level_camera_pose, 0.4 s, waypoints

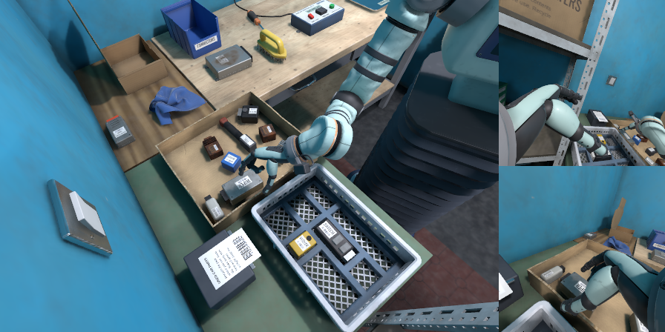R -28 517 287, -42 81 -41, -77 -8 64, 41, tips 13 2 105, 13 76 106, 5 37 62. L 394 320 53, -69 37 62, 71 18 68, 81, tips 13 10 103, 18 -89 104, 3 -89 105. Base. Camera 1525, -6 84 53, 100 7 0
R493629322458581459423492564041t500500500i500500500m500500500 L598580263431537562571518568081t500500500i500500500m500500500 B500500500

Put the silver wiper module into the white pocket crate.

R486638330447581475447492585041
